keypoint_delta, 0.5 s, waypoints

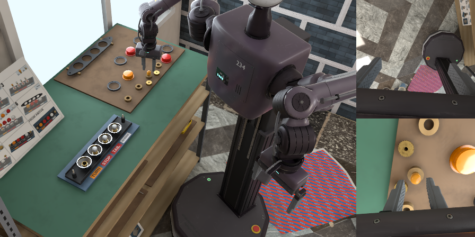R -75 1182 1401, 0 100 -1, -99 0 17, 34. L 283 838 533, 0 100 0, -61 0 79, 110. Base. Camera 1247, 4 74 68, 100 -5 0

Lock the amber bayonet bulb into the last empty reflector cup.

R501520498499500502499499502 L500500500 B500500500
